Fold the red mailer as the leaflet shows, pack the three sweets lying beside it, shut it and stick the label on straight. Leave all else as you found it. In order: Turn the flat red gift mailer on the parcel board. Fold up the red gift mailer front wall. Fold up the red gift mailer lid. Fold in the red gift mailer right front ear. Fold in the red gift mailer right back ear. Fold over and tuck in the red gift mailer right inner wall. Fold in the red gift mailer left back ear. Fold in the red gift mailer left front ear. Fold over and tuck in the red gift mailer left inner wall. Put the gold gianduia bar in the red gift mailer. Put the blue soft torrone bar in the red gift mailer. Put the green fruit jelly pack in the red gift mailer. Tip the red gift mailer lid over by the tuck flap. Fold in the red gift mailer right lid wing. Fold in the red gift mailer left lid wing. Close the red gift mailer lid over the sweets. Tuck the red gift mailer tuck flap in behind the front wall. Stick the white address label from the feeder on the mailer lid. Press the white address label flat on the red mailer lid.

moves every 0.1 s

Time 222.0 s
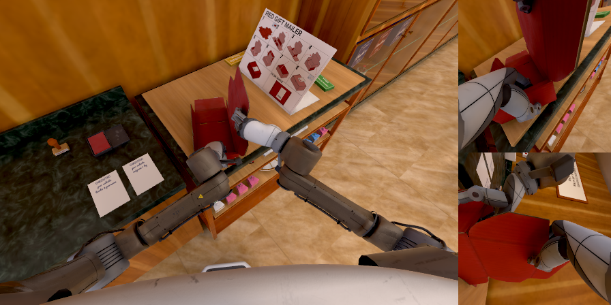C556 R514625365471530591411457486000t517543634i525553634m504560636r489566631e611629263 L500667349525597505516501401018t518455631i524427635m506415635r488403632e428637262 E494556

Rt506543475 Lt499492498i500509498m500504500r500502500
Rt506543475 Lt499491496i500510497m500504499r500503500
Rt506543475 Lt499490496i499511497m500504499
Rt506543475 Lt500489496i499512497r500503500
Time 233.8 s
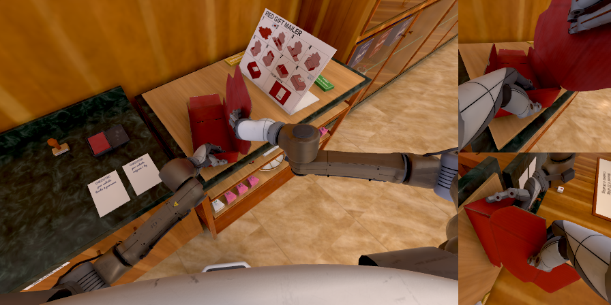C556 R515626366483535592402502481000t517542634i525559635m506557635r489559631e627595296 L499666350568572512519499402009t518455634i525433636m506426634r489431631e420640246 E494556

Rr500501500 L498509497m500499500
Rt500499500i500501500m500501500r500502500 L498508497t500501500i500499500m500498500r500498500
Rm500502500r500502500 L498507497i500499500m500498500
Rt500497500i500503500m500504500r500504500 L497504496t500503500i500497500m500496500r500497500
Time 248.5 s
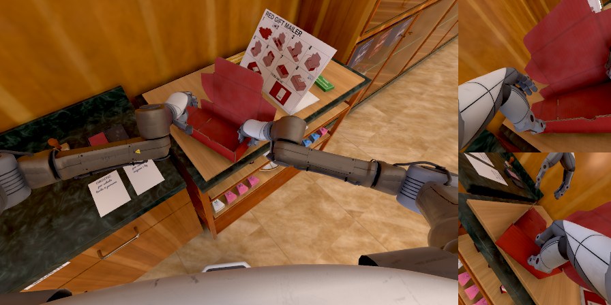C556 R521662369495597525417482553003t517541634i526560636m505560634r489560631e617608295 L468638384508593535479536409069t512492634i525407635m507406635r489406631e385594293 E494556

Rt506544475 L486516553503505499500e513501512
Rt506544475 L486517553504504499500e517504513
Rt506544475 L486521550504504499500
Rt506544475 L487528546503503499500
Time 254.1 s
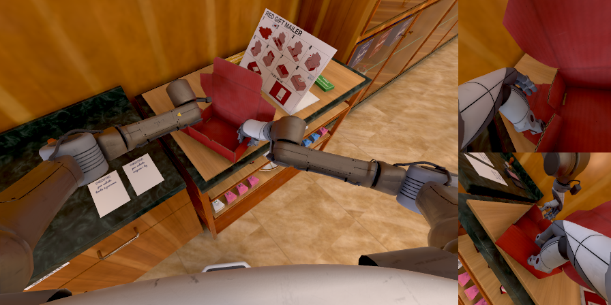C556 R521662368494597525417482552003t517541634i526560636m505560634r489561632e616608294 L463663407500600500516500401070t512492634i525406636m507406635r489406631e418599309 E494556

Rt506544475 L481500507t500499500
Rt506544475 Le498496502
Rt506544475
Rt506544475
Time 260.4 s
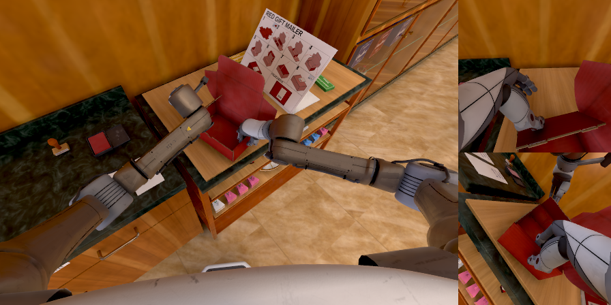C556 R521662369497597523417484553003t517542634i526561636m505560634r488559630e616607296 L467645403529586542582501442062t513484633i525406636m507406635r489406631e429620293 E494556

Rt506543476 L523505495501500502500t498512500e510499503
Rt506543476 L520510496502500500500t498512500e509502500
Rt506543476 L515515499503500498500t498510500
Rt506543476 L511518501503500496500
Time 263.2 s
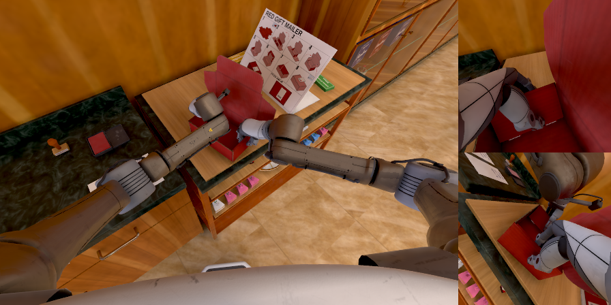C556 R521662369496597523417484553003t517542634i526561636m505560634r488560631e616607296 L481664407524593529577500436043t513486634i525428635m506425635r489426631e443615300 E494556

Rt506542476 L497504502i500504500
Rt506542476 L497504502i500504500
Rt506542476 L497503502i500504500
Rt506542476 L498502502i500504500
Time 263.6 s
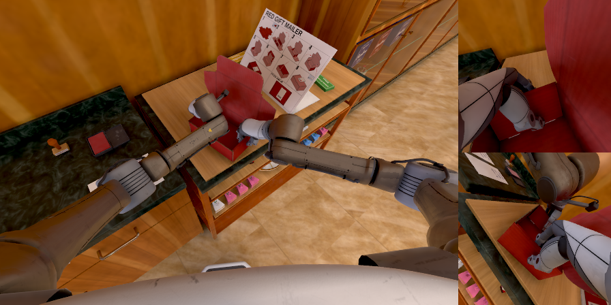C556 R521662369496597523417484553003t517542634i526561636m505560634r488560631e616607296 L480666408524593529577500436041t513486634i525433635m506425635r489425631e443614300 E494556

Rt506542476 L497502501i500504500
Rt506542476 L498502501i500504500
Rt506542476 Li500505500
Rt506542476 Li500505500
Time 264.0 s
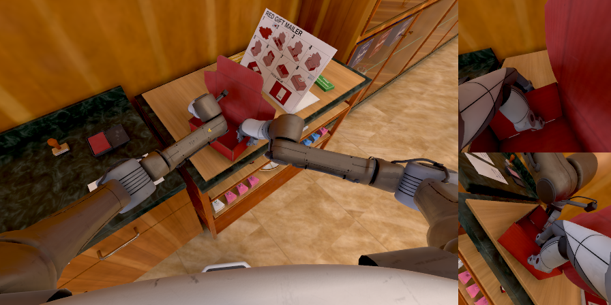C556 R521662369496597523417484553003t517542634i526561636m505560634r488560631e616607296 L480666408524593529577500436039t513486634i525438636m506425635r489425631e443614300 E494556

Rt506542476 Lt501489499i499503498m500502499r500501500
Rt506542476 Lt503471495i498512495m500507498r500504499
Rt506542476 Lt505456487i496520490m500512496r500506498
Rt506543476 Lt504459486i496524488m500511496r500506498
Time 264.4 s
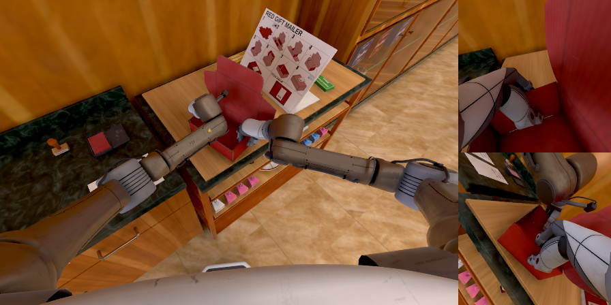C556 R521662369496597523417484553003t517542634i526561636m505560634r488560631e616607296 L480667408524593529577500436022t515474633i523439635m506432633r489429630e443614300 E494556

Rt506542476 Lt503462485i497528486m500509497r500504499
Rt506542476 Lt502464486i498532484m499508498
Rt506543476 Lt501468486i494533484m499508498r500502500
Rt506543476 Lt500472488i493532485m500508499r500502500
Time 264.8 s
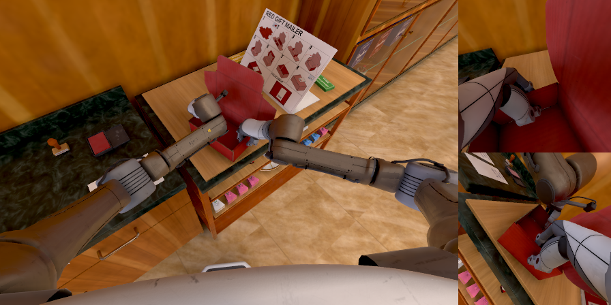C556 R521662369497597523417485553003t517542634i526561636m505560634r488560631e616607295 L479667408524593529577500437004t517462631i525443635m506441631r489433629e443614300 E494556

Rt506543476 Lt500471487i492532484m500508498
Rt506543476 L503499498t500470486i492532483r500502500
Rt506543476 L504500497t500470486
Rt506543476 Lt499470486r500502500
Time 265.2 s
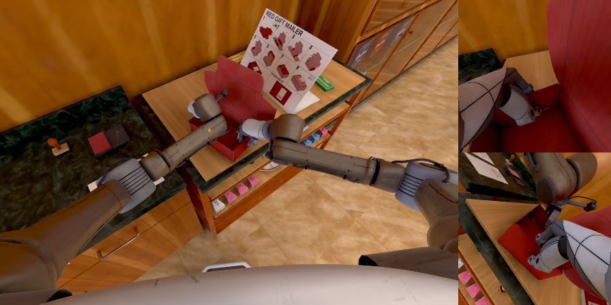C556 R521662369497597523417485553003t517542634i526561636m505560634r488560631e616607295 L479666408524593530578500437003t517463632i525444636m506442632r489435629e443614300 E494556

Rt506543476 L504500498t499470486r500502500
Rt506543476 L503500499t499470486
Rt506543476 L502500499t498470486m500507496r500502500
Rt506543476 L502500499t498470486
Rt506543476 L501500500t498470486r500502500
Rt506543476 Lt498470486r500502500
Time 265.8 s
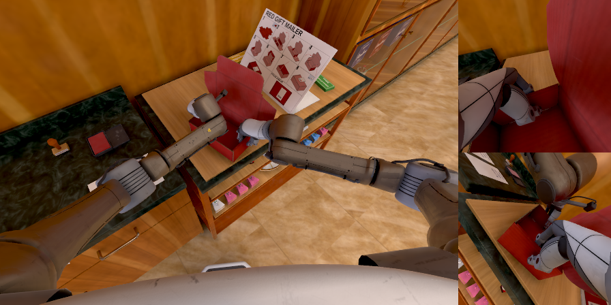C556 R521662369497597523417485553003t517542634i526561636m505560634r488560631e616607295 L479666409524593530578500437003t516463632i525445636m507443632r489439629e443614300 E494556

Rt506543476 Lt497470486
Rt506543476 Lt497470486r500502500
Rt506543476 Lt497470486
Rt506543476 Lt496472488i493526487m499505497r500502500
Rt506543476 L501501499504501497500t494480492i494522490m499503498r500501500
Rt506543476 L500502498508501494500t492488495i496517492m500501499r500500501
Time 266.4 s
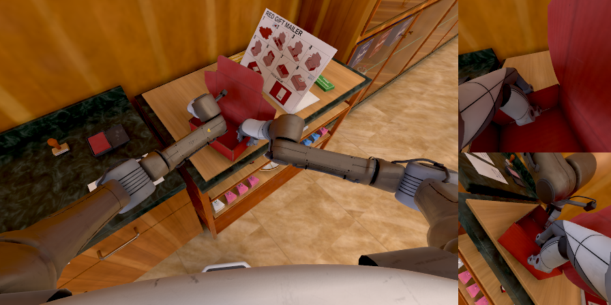C556 R521662369497597523417484553003t517542634i526561636m505560634r488560631e616607295 L479666409525591532578500437004t516464632i526445636m506443632r489442629e442615300 E494556

Rt506543476 L500503498509501492500t491491497i496514494
Rt506543476 L499504498509501491500t492493498m500499501
Rt506543476 L499504497509501492500t493493498i501513495m500497501
Rt506543476 L500503498509501492500t493495499i499510496m500496502
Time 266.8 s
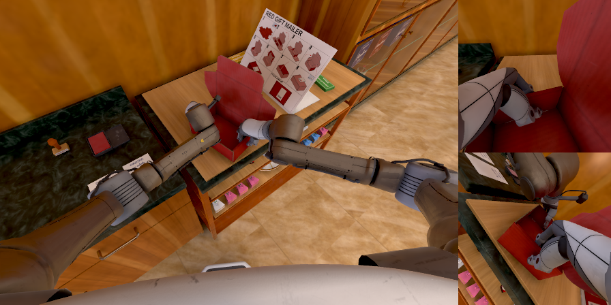C556 R521662369497597523417484553003t517542634i526561636m505560634r488560631e616607296 L478667409535583543577500437006t516466633i526446636m506442632r489441630e438620294 E494556

Rt506543476 L500503498509500493500t494496499i497509497
Rt506543476 L500504498509500493500t494496499i497508497
Rt506543476 L501504498508501493500t495493498i496512495m500503500e494506491
Rt506543476 L501506498508501493500t495493498e495505492
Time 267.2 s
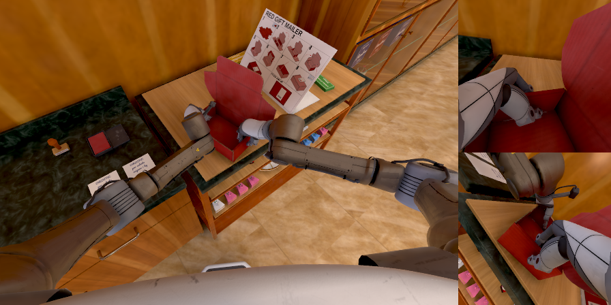C556 R521662369497597523417484553003t517542634i526561636m505560634r488560631e616607296 L478667409542574552577500436008t516467633i525446636m506440634r489441630e435623290 E494556

Rt506543476 L501508498507500494500t495493498i498509496m500502500
Rt506543476 L500510497506500494500t501490498
Rt506543476 L500511498507499494500t501490498
Rt506543476 L500512498t500490498
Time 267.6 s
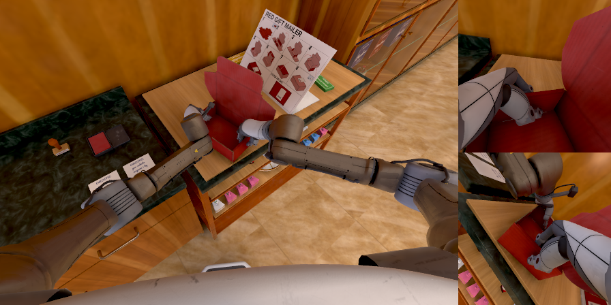C556 R521662369497597523417484553003t517542634i526561636m505560634r488560631e616608296 L478667410544573552577500436006t516467633i525447635m506442634r489441630e434623291 E494556

Rt506543476 L500513498508499493500t500491498
Rt506543476 Lt500491498
Rt506543476 L499514499t500491498
Rt506543476
Rt506543476
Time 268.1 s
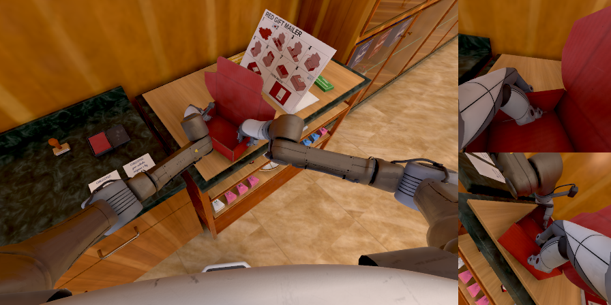C556 R521662370497597523417485553003t517542634i526561636m505560634r488560631e615608297 L478667410544573552576500436006t516467634i525447635m506442634r489441630e434623292 E494556

Rt506543476
Rt506543476
Rt506543476
Rt506543476 Lt500493498i498507497
Rt506543476 L499513500t500497499i499503499
Rt506543476 L499512500t500501500i500499500
Rt506543476 L499510500m500499500r500499500
Rt506543476 L498509500t500501500i500499500m500498500r500498500
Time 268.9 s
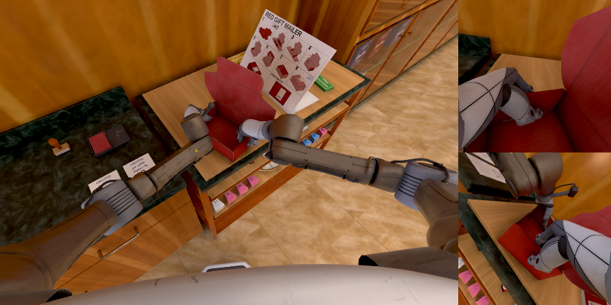C556 R521662370497597523417485553003t517542634i526561636m505560634r488560631e615608297 L479667410544573551576499435008t516468634i525445636m506442634r489441630e434623292 E494556

Rt506543476 L498508500t500501500m500498500r500498500
Rt506543476 L499506500t500503500i500497501m500497500r500497500
Rt506543476 L499505500t499506500i500491500m500492501r500492500
Rt506543476 L498504500t499508500i501484498m500488501r500489501
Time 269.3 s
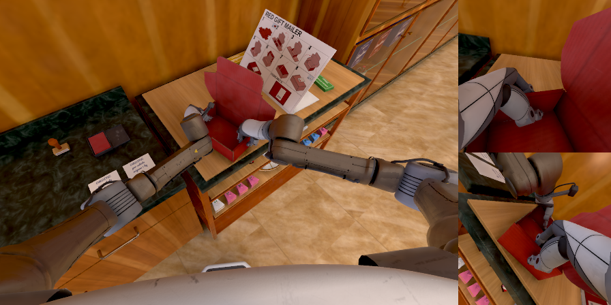C556 R521662369497597523417485553003t517542634i526561636m505560634r488560631e615607297 L479667410545572552576499435016t515472634i525442637m506437634r489437630e433623291 E494556

R500513500499500499500t506543476 L497500500506498495500t498510500i499480498m500487501r500488501
Rt506543476 L497493499504498497500t499508501i500483500m500489501r500489501
Rt506543476 L496481498502498500500i500491501
R501512500t506543476 L496470497498499503500t500501500e490495504
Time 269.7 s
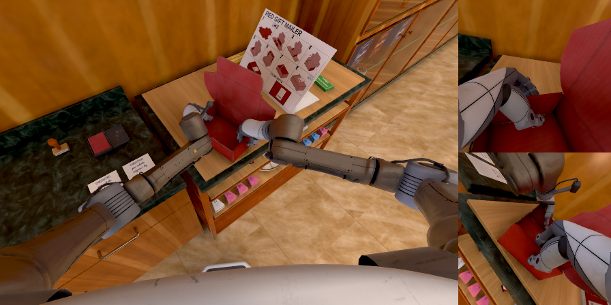C556 R521662369497597523417485553003t517542634i526561636m505560634r488560631e616607296 L478662408545572554577500436044t513482634i525421635m506422635r489422632e432624289 E494556

Rt506543476 L496466497495500505500t500498500e490490510
Rt506543476 L497466496493500506500t500497500e492489512
R500511500t506543476 L495467492492500506500t500497500e492489511
R500509500500501500500t506543476 L492468486491500507500t500497500e490490509
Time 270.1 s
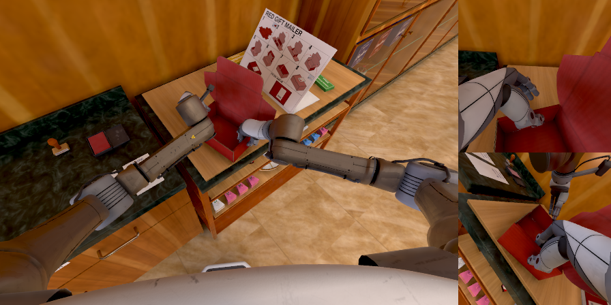C556 R521662369497597523417485553003t517542634i526561636m505560634r488560631e616607296 L476648406538580547577500437042t514480634i525421636m506422635r489421632e428619293 E494556

R500506500500502501500t506543476 L486470475490500509500e486492505
R500503500501501501500t506543475 L481473465488501510500
R501501502501499501500t506543475 L476474460488501510500
R502499505501496501500t506543475 L473474460488502510500
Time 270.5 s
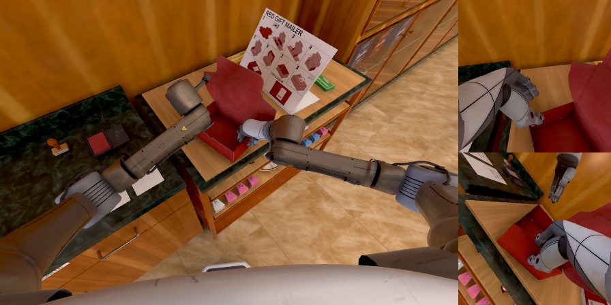C556 R521662368495597523417483554003t517542634i526561636m505561634r488560631e616608294 L468636391527590534577501437040t514478634i525421636m506422635r489421632e421618292 E494556

R504499512501490500500t506543475 L467473466491505509500e471491497
R507499519501483500500t506543475 L462472473494508508500e462488494
R508499523500479500500t506543475 L457471477496510507500e459486491
R508499524500479500500t506543475 L457472479497510506500e458485489
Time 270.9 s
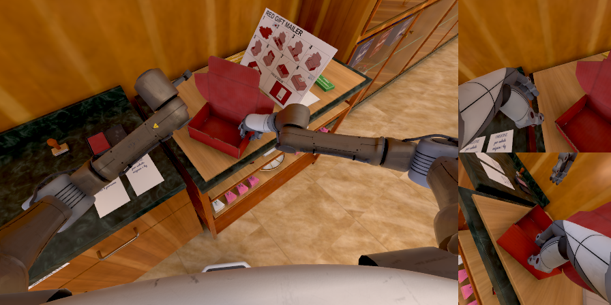C556 R523662375490597522408483534003t517542634i526561636m505561634r488560631e619592306 L452625379519595524570504429040t514478634i525421636m506422635r489421632e406614288 E494556

R506499521500483501500t506543475e483428551 L464477483498508505500
R508500518500489500500t506543476e479439541 L474484487499506504500
R507500515500492499500t506543476e478462528 L480487490499505503500
R503499511500491499500t506543476e484491513 L483487490499505503500
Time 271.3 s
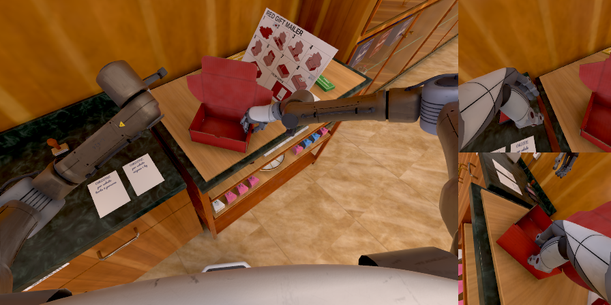C557 R526662383486597520403482517003t517542634i526561636m505561635r488561631e613568322 L441618373516596521564507423040t514478634i525421636m506422635r489421632e394609284 E494556

R500499507500491500500t506543476e490511503 L480485489499505504500
R499499503t506543475e495514499 L470480485499507505500
R500499500t506543475e497508499 L460473481500509506500
Rt506543475r501494497e497506500 L456471478500510506500
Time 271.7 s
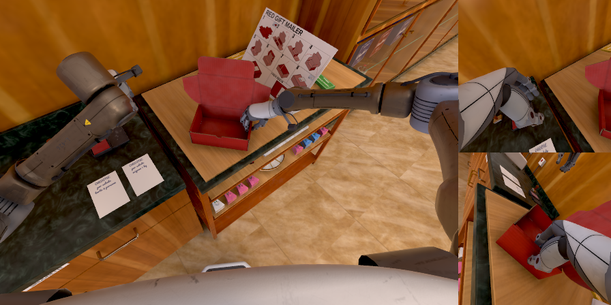C557 R526662385484597519402482508003t517542634i526561636m505561635r488561631e610570322 L429610368511598519555510417040t514478634i525421636m506422635r489421632e381602277 E494556

Rt506543475m500488494 L455471478500511506500
Rt506543475 L456471478500510506500
Rt506543475 L457471479500510506500
Rt506543475 L458471479501510506500
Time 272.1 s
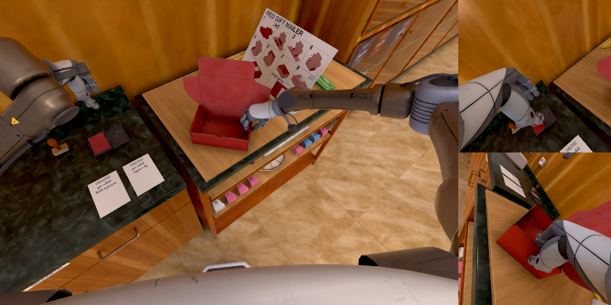C557 R526662385484597519402483508003t517542634i526561636m505561635r489561631e611571322 L408596358504598518539515409040t514478634i525421636m506422635r489421632e366591264 E494556

Rt506543475 L458471479501510506500
Rt506543475 L457471478502510507500
Rt506543476 L457471478502509506500
Rt506543475 L457471478501507504500
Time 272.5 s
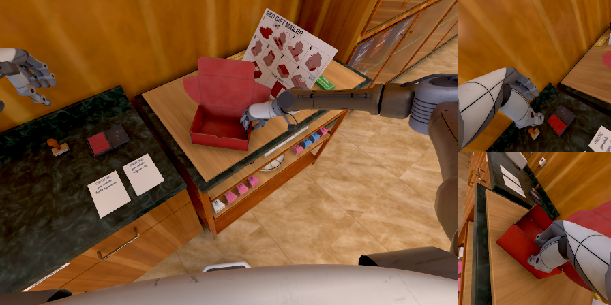C557 R526662385484597519402483508003t517542634i526561636m505561635r489561631e611571322 L389584349498598520523520405040t514478634i525421636m506422635r489421632e355578245 E494556

Rt506543475 L463474482501505503500
Rt506543475 L479485489
Rt506543475
Rt506543475
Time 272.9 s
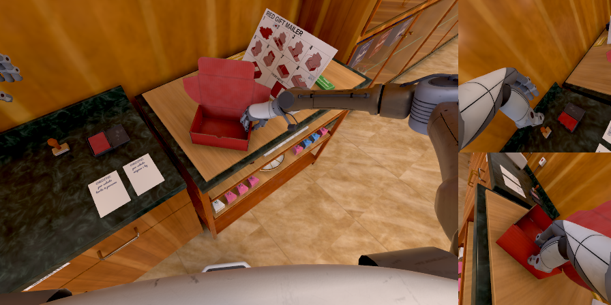C556 R526662386485597519402483508003t517542634i526561636m505561635r489561631e611571323 L379577345497598521518521404040t514478634i525421636m506422635r489421632e352573237 E494556

Rt506543475
Rt506543475
Rt506543475 L501499498
R501499498t506543475 L501499497
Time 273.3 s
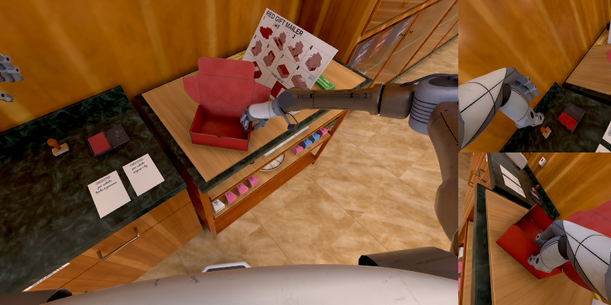C556 R526662386484597519402483508003t517542634i526561636m505561635r489561631e611571322 L379577345497598521518521404040t514478634i525421636m506422635r489421632e352573237 E494556

R502499498t507543475 L502498497
Rt507543475
Rt507543475m500487493
Rt507543475
Rt507543475
Rt504528488i496483493m500492496r500496499 L501499498
Rt501505498i499497499m500499499r500499500
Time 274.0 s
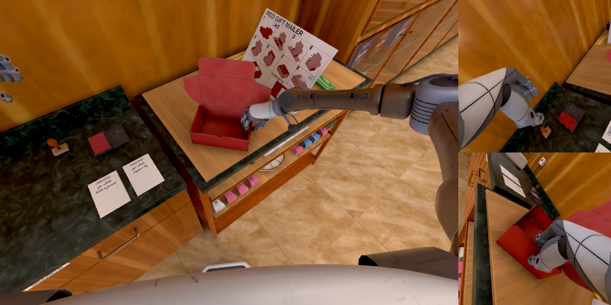C556 R527662385484597519402483508003t517541634i526561636m506561635r489561631e611571322 L379577344497598521518521404040t514478634i525421636m506422635r489421632e352572236 E494556

Rt500499500i500501500m500501500r500501500
hold
Rm500501500r500501499
Rt500500499i500501500r500501500
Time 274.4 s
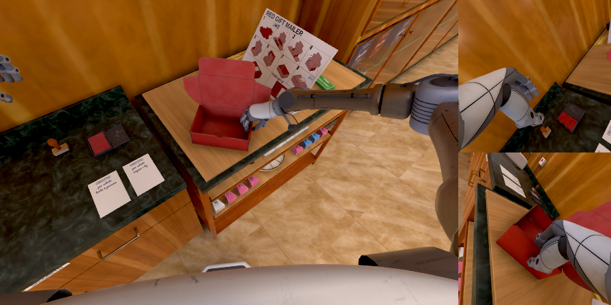C556 R527662385484597519402483508008t517539634i526563637m506563635r489562631e611571322 L379577344497598521518521404040t514478634i525421636m506422635r489421632e352572236 E494556

Rt500497500i500504500m500504500r500504500
Rt499492500i500508499m500507500r500508500
Rt498490500i499510498m500510500r500510500
Rt498490500i499509499m501512500r500511500
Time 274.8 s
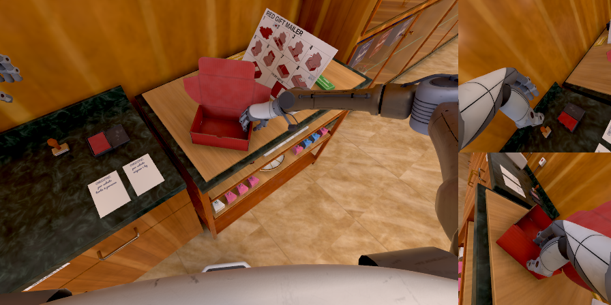C556 R527662385484597519402483508022t515532634i525570636m506570635r489570631e611571322 L379577344497598521518521404040t514478634i525421636m506422635r489421632e352572236 E494556

Rt499493500
Rm501504500r500503500
Rm500499500
hold
hold
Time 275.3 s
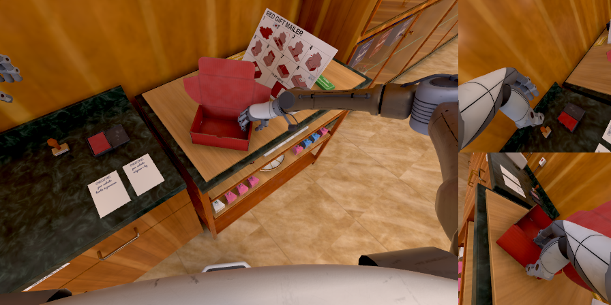C556 R527662385484597519402483508035t514525634i525576635m506577635r489577631e611571322 L379577344497598521518521404040t514478634i525421636m506422635r489421632e352572236 E494556

hold
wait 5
R501496498
R501490498
R501482499
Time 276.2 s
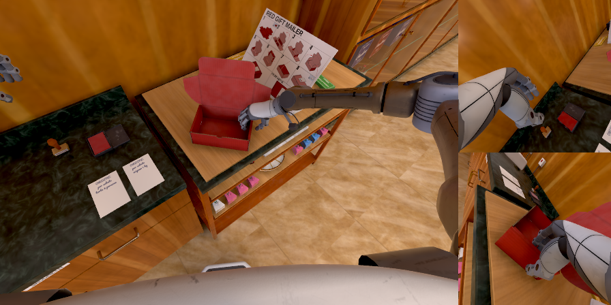C557 R527659385484597519402483508035t514525634i525576635m506576635r489577631e612570322 L379577344497598521518521404040t514478634i525421636m506422635r489421632e352572236 E494556

R502474499e504481503
R505469497500502500500e507474502
R509466496499505500500e510468500
R516468495499509500500e512461498
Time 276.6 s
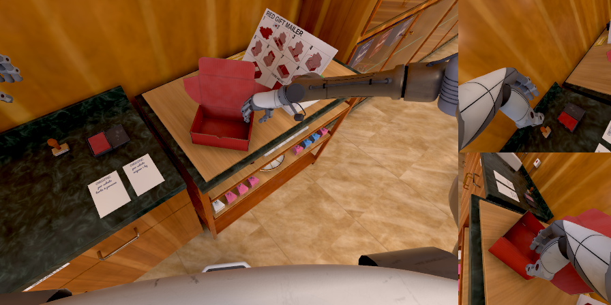C556 R530646385486597519402483513035t514525634i525576635m506576635r489577631e616558322 L379577344497598521518521404040t514478634i525421636m506422635r489421632e352572236 E494556

R522470495499512501500e513456495
R524472492498514502500e521476485 Le500499502
R524474490498515502500
R526478489498515501500
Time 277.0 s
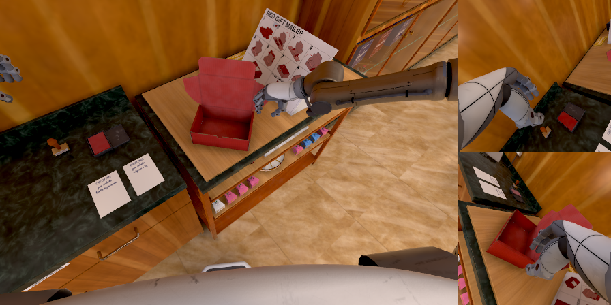C556 R540634382488597520408482534035t514525634i525576635m506576635r489577631e627548315 L379577344497598521518521404040t514478634i525421636m506422635r489421632e352572236 E494556

R530475492498516501500
R536468491498520502500
R542462489498524503500
R545460488498526503500
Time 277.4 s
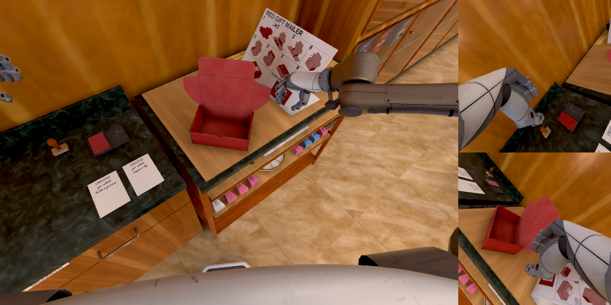C557 R553622379491598520420481557035t514525634i525576635m506576635r489577631e641551299 L379577344497598521518521404040t514478634i525421636m506422635r489421632e352572236 E494556

R545459488498527503500
R545459489498527503500
R546460489499526503500
R546460489499526502500
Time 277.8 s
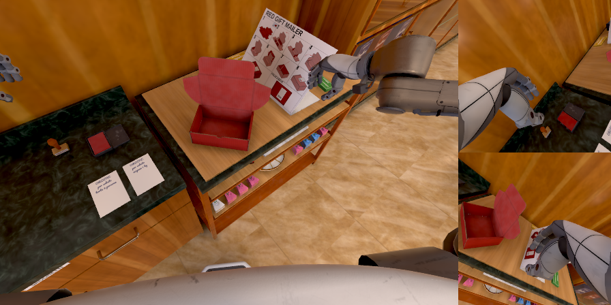C556 R575603374495598521453479586035t514525634i525576635m506576635r489577631e650543282 L379577345497598521518521404040t514478634i525421636m506422635r489421632e352572237 E494556

R546459489499526502500
R545459488499526503500
R545459488499524503500
R545459488499520502500
